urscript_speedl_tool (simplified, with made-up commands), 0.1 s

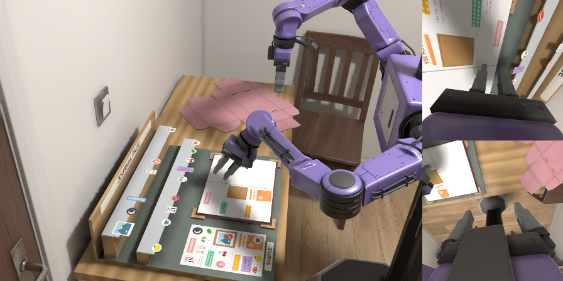R 233 634 1316, 0 100 0, 18 0 98, 94. L 49 839 1101, -51 86 8, -84 -51 15, 26. Base. Camera 919, 1 55 84, 100 -2 0

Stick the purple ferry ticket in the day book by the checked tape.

right: speedl(in_tool([0.000, 0.000, 0.000, 0.00, 0.00, 0.00]), a=5)
right: rq_move(0)
left: speedl(in_tool([-0.033, 0.070, 0.079, -1.04, 0.01, -0.02]), a=5)
left: rq_move(183)
set_base([0.000, 0.000, 0.00])
